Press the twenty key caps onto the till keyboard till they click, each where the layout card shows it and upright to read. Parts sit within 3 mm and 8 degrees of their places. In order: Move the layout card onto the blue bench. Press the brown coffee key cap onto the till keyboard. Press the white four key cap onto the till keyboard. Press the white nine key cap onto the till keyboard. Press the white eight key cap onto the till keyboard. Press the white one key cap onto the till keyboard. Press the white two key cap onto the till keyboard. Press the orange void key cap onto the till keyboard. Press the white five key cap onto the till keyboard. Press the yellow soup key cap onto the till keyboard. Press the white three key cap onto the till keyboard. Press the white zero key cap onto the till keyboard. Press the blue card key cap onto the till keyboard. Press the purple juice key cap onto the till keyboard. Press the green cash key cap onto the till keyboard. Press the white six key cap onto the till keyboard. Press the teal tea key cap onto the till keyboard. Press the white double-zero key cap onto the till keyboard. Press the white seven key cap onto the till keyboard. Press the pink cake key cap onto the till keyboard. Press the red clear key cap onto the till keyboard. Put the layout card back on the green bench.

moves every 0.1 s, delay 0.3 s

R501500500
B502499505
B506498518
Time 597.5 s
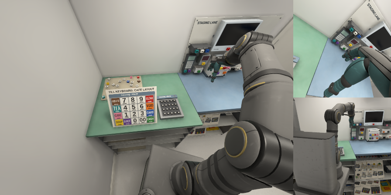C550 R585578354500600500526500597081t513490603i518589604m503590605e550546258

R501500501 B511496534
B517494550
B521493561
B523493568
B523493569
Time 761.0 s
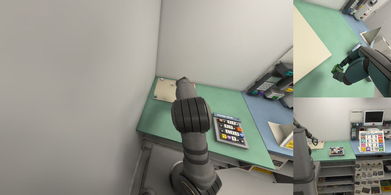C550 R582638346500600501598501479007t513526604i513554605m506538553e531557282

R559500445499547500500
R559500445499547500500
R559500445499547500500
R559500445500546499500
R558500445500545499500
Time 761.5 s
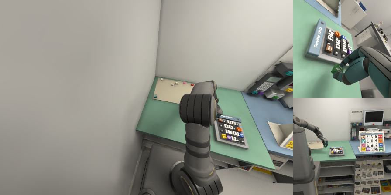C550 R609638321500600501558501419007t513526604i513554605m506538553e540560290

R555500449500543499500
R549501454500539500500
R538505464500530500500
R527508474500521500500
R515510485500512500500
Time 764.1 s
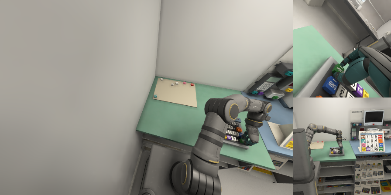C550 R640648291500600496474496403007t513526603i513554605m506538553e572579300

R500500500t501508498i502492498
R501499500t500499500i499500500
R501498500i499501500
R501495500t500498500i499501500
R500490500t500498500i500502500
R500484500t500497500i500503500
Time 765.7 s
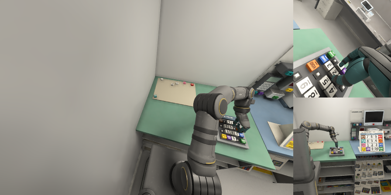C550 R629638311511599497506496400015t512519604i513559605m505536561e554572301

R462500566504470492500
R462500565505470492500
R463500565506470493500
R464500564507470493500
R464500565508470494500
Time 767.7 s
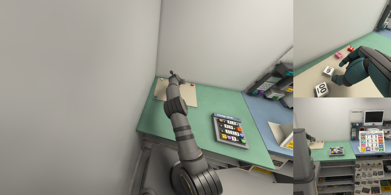C551 R572648414494582557599500511015t513519604i513559605m505536562e533590309

hold
hold
R500503513t500497500i500503500
R499507523
R500511521
R500510510
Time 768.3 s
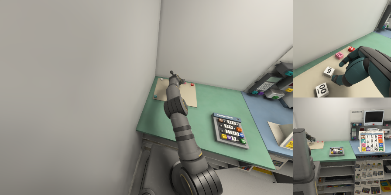C550 R572648415494582557599500511016t512519604i513559605m505536562e534591309

R500509502
R500508500
R501506500
hold
hold
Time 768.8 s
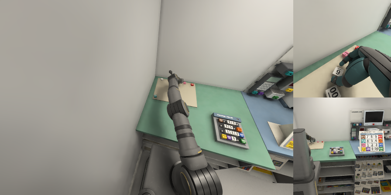C551 R572652421494582557599500511020t512517604i513562605m505536562e538600312

hold
R500500500t500504500i500497500
Rt500509500i500491500
Rt500510500i500490500
Rt501509498i501491498m500500499
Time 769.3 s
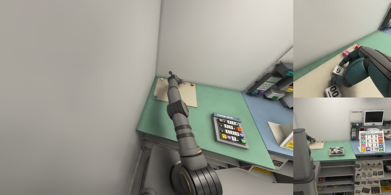C551 R572653421494582557599500511019t513517604i513561605m505536562e539601313

R501495499t502519494i503481493m500500498
R501490499t503530487i505472486m500500497
R500484500t504531485i505471485m500500497
R501480498500501500500t504531485i505470485m500500497
R506474491500504500500m500500497
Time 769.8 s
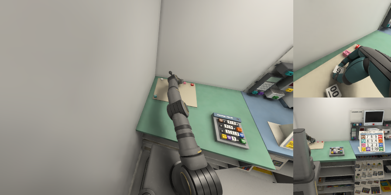C551 R572651421494582557599500511007t512525604i513553605m505536560e538600312

R511471482500509500500
R519473468500516501500m500500497
R525479455500523501500
R532488444500529500500
R536495437500532500500t504530486i505469484m500500498
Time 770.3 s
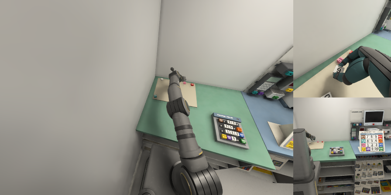C551 R575641415499582557600500502006t512526604i513554605m505536556e535591310

R538499434499534500500
R539500433499534500500
R539500434499535500500m500501499
R539500434499535500500
R539500435499535500500
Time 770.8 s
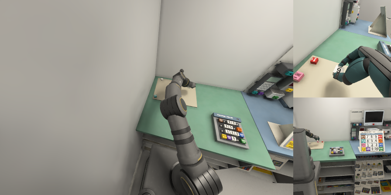C550 R592638388525582552590501456006t512526604i514554605m505536554e527581303

R539501435499535500500
R540501435499535500500
R540501435500535500500
R541500435499535500500
R540500435499534500500
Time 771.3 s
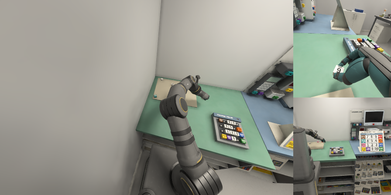C551 R609638359547582532555501417007t512526604i514554605m505537553e528579302

R541500436499534500500
R540501437500534500500t506530486
R538501441500532500500
R535501446500528500500
R527504458499522500500
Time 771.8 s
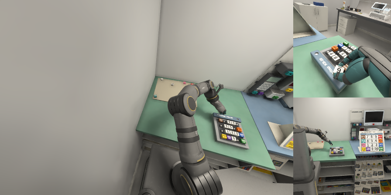C550 R627638329557582504506501400007t512526604i514554605m505537553e539580306

R520507470499516500500
R511510484500509500500
R505510493500504500500
R501507498
hold
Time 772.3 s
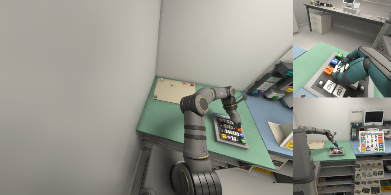C550 R639641310555582485473500404007t513526604i514554605m505537553e551584308

hold
hold
R500504501499502501500
R500508501497504502500
R500511501497504502500
R500511500497503502500
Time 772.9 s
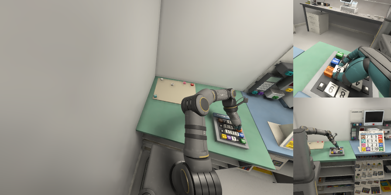C550 R639643310555582484472500404007t513526604i514554605m505537553e552585308

R500510500498502501500
R500510500
R501509500
R500510500
R501510500
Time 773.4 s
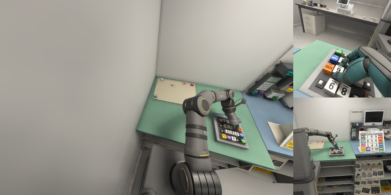C550 R639647310552582478467495406007t514526604i514554605m505537553e555589310

hold
hold
R502504500t500524490i503476489
R502500500t500508498i501491498
R502499500t500499500i500501500
R501499500
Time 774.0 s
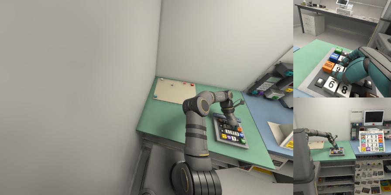C550 R639648310553582478467495406007t516526604i514554605m505537553e555590310

R501495500t500498500i500501500
R501490500t501497500i501501500
R501484500t501496500i501503500
R500479500500499500500t501497500
R495479503500494501500t499497500i499501500m500499504
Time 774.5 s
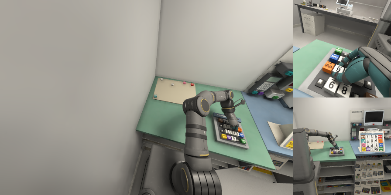C551 R638646310552582478467495406011t515524604i514557606m505537553e555589309

R489482506500487502500t497498500i498500500m500500505
R479489510500475504500m500500505
R471494514499465506500m500500505
R464498518498456507500m500500504
R460499520497451507500m500500502
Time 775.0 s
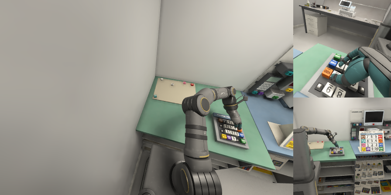C551 R636639311553583483477495403015t514520604i514559606m505537557e548581307

R459500521496448507500m500500502
R458500522495447507500
R459500524494447506500
R459500525493447505500
R460500525492447504500
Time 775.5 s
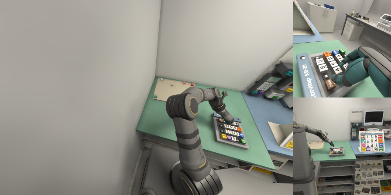C550 R620638321543589516547493412015t513520604i513559606m505537562e527565291

R460500525492447503500e504476457
R460499526492447501500e510479461
R459500526492447499500e514483467
R459500527492447498500e516486473
R459500527492447497500e520488479
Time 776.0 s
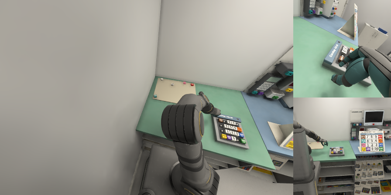C550 R600638333516594531597491477015t513520604i513559606m505537562e524553271

R459499528493447496500e525489484
R460499526495450495500e531490489
R470498520497462495500e527493493
R481499513498475497500e520496497
R490499509499485498500e514498499
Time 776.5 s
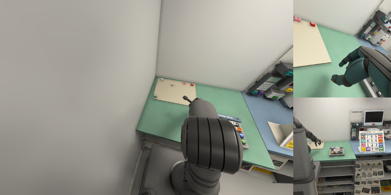C550 R580638345497597523581489557015t513520604i513559606m505537562e534548262

R492499507500488499500
R493499507500489499500
R492500506499488499500
R492500506499488499500
R491500506499488498500e515499500
